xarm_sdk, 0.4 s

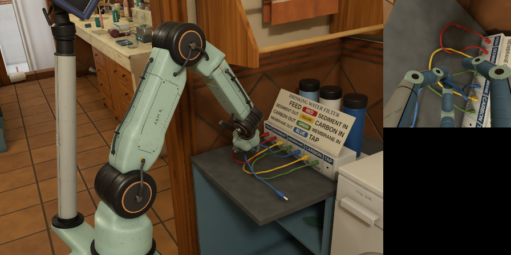R 512 75 849, 51 46 -73, 85 -41 34, 16, tips 0 -6 146, 30 17 147, -6 5 145. Base. Camera -432 -716 1487, 60 69 -41, 73 -68 -7
arm.set_servo_cartesian([512.3, 74.9, 848.6, 155.2, -36.5, 79.7])
arm.set_gripper_position(96)
arm.move_thumb(0.0, -6.1, 145.7)
arm.move_index(29.6, 17.0, 146.8)
arm.move_middle(-6.1, 4.9, 145.3)
base.move(0.0, 0.0, 0.0)

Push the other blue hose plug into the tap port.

arm.set_servo_cartesian([511.6, 80.4, 845.9, 155.2, -36.5, 79.8])
arm.set_gripper_position(75)
arm.move_thumb(0.0, -4.4, 144.9)
arm.move_index(29.6, 17.1, 146.7)
arm.move_middle(-3.8, 2.3, 143.8)
